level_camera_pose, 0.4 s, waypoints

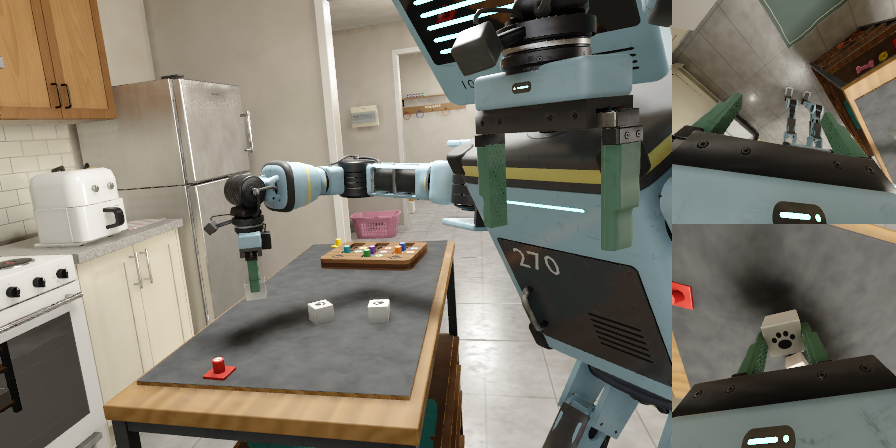R -213 314 1072, -2 100 1, -16 -1 99, 45. L 164 88 396, 0 100 0, -42 0 91, 110. Base. Camera 1275, -2 18 98, 100 10 0
R447579518498600501484499599045 L541522349500600500458500591110 B500500500

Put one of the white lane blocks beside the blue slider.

R468578548498600502464498593038
